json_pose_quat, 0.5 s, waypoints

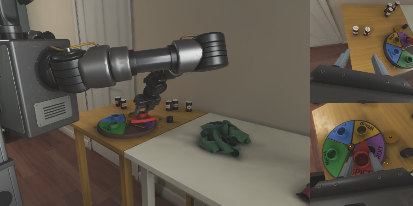R 473 -186 908, 28 58 -77, 90 -44 0, 46. L 530 253 1027, 53 -37 -76, -58 -82 0, 65. Camera -319 -765 1237, 81 51 -28, 53 -85 -2
{"right": {"position": [0.473, -0.186, 0.908], "rotation": [0.182, -0.796, -0.499, -0.290], "gripper": 0.046}, "left": {"position": [0.530, 0.253, 1.027], "rotation": [0.105, 0.896, -0.283, 0.327], "gripper": 0.065}}

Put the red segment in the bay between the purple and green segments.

{"right": {"position": [0.424, -0.174, 0.886], "rotation": [0.207, -0.751, -0.563, -0.275], "gripper": 0.042}}
